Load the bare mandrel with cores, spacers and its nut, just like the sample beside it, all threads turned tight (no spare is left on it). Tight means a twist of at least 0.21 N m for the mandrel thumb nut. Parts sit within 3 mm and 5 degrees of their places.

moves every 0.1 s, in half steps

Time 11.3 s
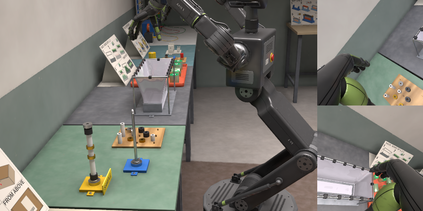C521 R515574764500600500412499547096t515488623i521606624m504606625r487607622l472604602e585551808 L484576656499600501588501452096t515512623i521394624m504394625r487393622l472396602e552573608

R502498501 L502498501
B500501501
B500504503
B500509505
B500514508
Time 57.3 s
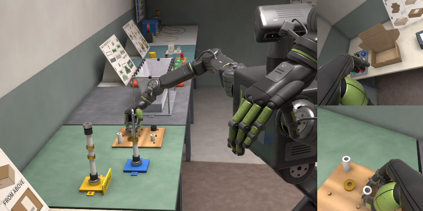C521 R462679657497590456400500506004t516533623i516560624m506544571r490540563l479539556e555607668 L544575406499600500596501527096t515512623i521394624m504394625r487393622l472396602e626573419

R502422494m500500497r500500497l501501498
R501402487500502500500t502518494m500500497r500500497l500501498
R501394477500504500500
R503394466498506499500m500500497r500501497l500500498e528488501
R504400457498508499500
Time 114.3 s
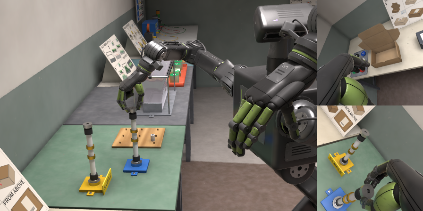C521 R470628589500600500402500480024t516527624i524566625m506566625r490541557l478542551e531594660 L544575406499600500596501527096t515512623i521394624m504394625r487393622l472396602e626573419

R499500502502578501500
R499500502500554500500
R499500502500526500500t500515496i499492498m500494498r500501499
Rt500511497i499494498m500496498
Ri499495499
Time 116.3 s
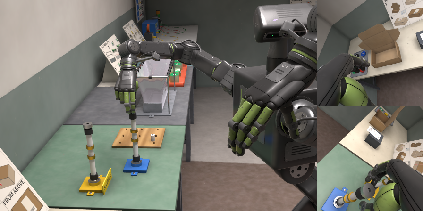C521 R470628589500600501489501401040t515519624i524574625m507574625r490541563l479539559e527595657 L544575406499600500596501527096t515512623i521394624m504394625r487393622l472396602e626573419

R500500500498394499500r500500502e435464446
R498498499497394501500r500500502
R500498500499394502500
R500500500500392500500e437480429
R500500500500396500500
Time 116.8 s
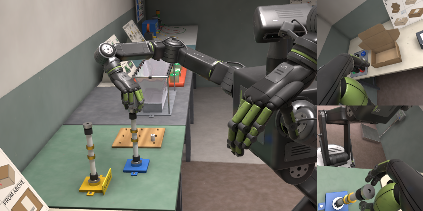C521 R470628589500600499583499445040t515519624i524574625m507574625r490541566l479539559e509588641 L544575406499600500596501527096t515512623i521394624m504394625r487393622l472396602e626573419

R500500500500402500500e457478437
R502500501502412501500e477448440
R502498501502422501500e493426441
R502496504500434500500e500432448
R502496504500450500500e502454463
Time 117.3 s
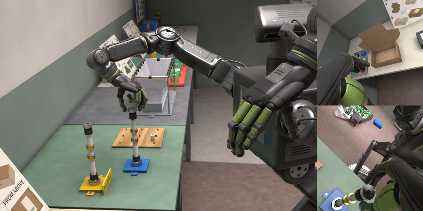C521 R470628589501600499599499515040t515519624i524574625m507574625r490541566l479539559e503574626 L544575405499600500596501527096t515512623i521394624m504394625r487393622l472396602e626573419

R501498503502474501500
hold
hold
hold
R502500501500504500500t500505500i500495500m500491500
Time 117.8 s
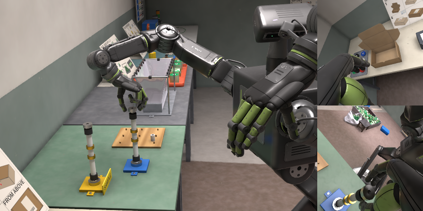C521 R470628589500600500598500522039t515519624i524573625m507574625r490541566l479539559e504572623 L544575406499600500596501527096t515512623i521394624m504394625r487393622l472396602e626573419

R502500501500510500500m500490500
R501500503498516499500t500505500i500495500m500495500
R501500503499526502500t500504500i500495500e501516517
R501500503499558502500t500501500i500499500m500499500e504532538
R501500503500590500500t501507498i499497499m499494498r500500499l500500499e514544559
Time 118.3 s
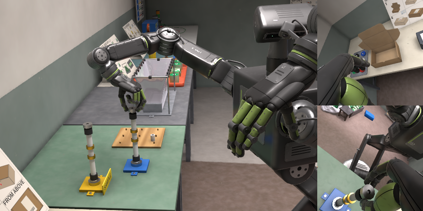C521 R470628589500600500600500496028t515524625i524567625m507568625r490541566l479539559e504576628 L544576405499600500596501527096t515512623i521394624m504394625r487393622l472396602e626573419

R500500504500606500500t502514496i499495498m499491497r500500497l501500497e527544569
R501500503500608500500t502520494i499491497m499489496e541544576
R501498503500608500500t502518495m500489496r500500497
R501498503500610500500t502518495i499491498m500488496r500500497l501500498
R501498503500608500500i498491498l500500498
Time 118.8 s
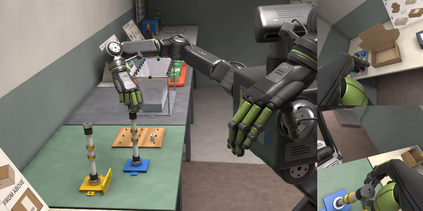C521 R470628589501600501541500409024t515528624i524566625m506567625r490540561l479539556e516586647 L544575406499600500596501527096t515512623i521394624m504394625r487393622l472396602e626573419

R501498503499608502500r500500497l500500498
R501498503499606502500r500500497l500500498
R499500502502604501500
R499500502502600501500r500501497l500501498
R499500502502596501500
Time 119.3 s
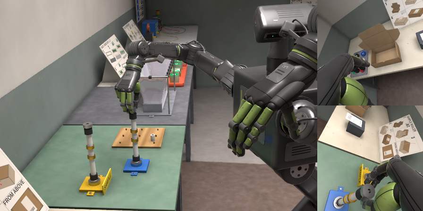C521 R470628589501600500449500414024t515528624i524566625m506567625r490541558l479540553e532597660 L544575406499600500596501527096t515512623i521394624m504394625r487393622l472396602e626573419

R499500502502596501500
R498500503502596501500r499501499l500501499
R498500503502594501500
R498500503502598501500
R499500502503596499500t499517495r500502499l500501499
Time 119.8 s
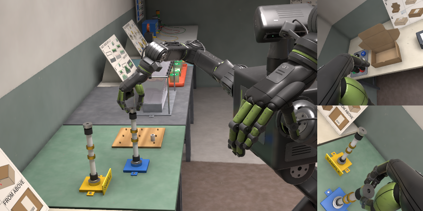C521 R470628589500600500401500486024t517527624i524566625m506566625r490542556l478541551e531595660 L544575406499600500596501527096t515512623i521394624m504394625r487393622l472396602e626573419

R499500502500580500500
R498498503500560500500
R498498503500530500500t499511497i499495498m500493497
R498500503500510500500t499513496i499494498m500492497
Rt499516496
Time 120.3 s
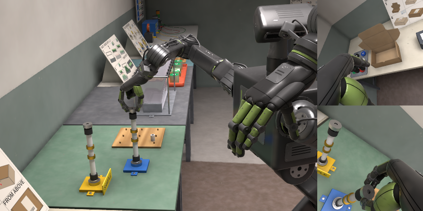C521 R470628589499600500403499522024t515526624i524565625m506565625r490543556l478542551e525588654 L544575406499600500596501527096t515512623i521394624m504394625r487393622l472396602e626573419

Rt500519494i499493498m500491496
R499500502500500500500t500520494m500490496
Rt500521494i499492498
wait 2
R499500502500500500500
hold
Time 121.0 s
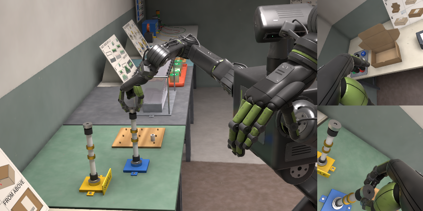C521 R470628589499600500403499523024t515526624i524565625m507565625r490543556l478542551e524587654 L544575406499600500596501527096t515512623i521394624m504394625r487393622l472396602e626573419

hold
hold
R500498504498490499500t500518495m499490497
R500498504499480497500t500508498i499497499m500496499
R500498504499470497500t500499500i500501500m500501500
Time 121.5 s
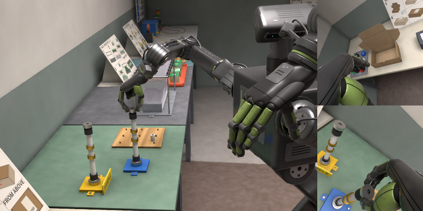C521 R470628589500600500401500513025t516526624i524565625m506565625r490543556l478542551e525589655 L544575406499600500596501527096t515512623i521394624m504394625r487393622l472396602e626573419

R501500503500456500500t499497500i500502500m500503500
R501500503498434499500t499496500i500504500m500505500
R502500501498416499500t499495500i500506500m500508500r500499502l500499501
R501498503497406501500i500507500r500498506l501498505
R499498502497404501500t500498500i500504500m500503500r500498504l500498504
